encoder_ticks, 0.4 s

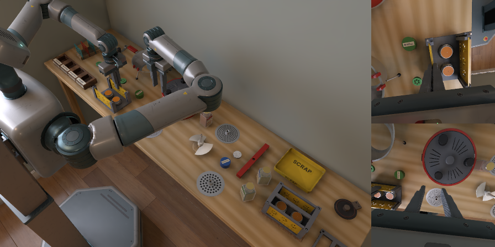R joints 95 29 -88 107 -85 92 -97, 565 -99 181, 0 0 -100, -8 -100 0, 46. L joints 100 35 -113 119 89 -71 -13, 517 150 70, 0 0 -100, -100 9 0, 2. Torso joints 723. Base. Camera -115 -799 1117, 49 39 -78, 63 -78 0
3131,2382,1042,3270,1081,3100,944,46,3184,2447,768,3397,3056,1235,1904,2,723,0,0,2048

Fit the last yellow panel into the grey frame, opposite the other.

3131,2382,1042,3270,1081,3100,944,46,3184,2447,767,3396,3058,1236,1902,16,723,0,0,2048
